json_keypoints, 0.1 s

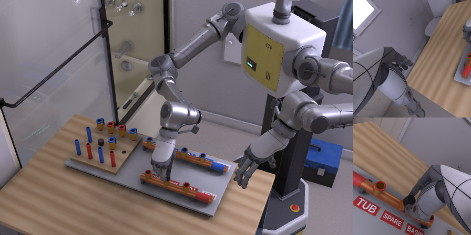R 664 171 92, -1 1 -100, 82 57 -1, 9, tips 16 32 133, 17 65 135, 7 49 67, -11 46 60. L 524 457 304, 0 0 -100, -100 0 0, 104, tips 9 10 133, 25 -112 135, 6 -113 135, -11 -113 131. Base. Camera 1162 1071 1230, -39 -66 -64, -86 52 0
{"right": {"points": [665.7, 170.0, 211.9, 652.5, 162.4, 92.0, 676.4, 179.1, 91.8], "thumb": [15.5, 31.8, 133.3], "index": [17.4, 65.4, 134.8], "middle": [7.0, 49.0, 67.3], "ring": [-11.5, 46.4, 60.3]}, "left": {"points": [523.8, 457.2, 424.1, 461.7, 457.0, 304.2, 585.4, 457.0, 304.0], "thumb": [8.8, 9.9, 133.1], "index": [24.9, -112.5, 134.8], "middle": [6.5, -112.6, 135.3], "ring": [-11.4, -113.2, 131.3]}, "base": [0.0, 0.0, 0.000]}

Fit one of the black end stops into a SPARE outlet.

{"right": {"points": [665.6, 170.2, 208.6, 655.5, 164.9, 88.7, 671.9, 176.3, 88.5], "thumb": [15.5, 31.8, 134.3], "index": [17.4, 64.4, 134.8], "middle": [6.9, 48.6, 67.6], "ring": [-11.0, 45.7, 60.6]}, "left": {"points": [524.9, 457.8, 423.4, 462.8, 457.6, 303.6, 586.5, 457.6, 303.3]}, "base": [0.1, -0.1, 0.000]}
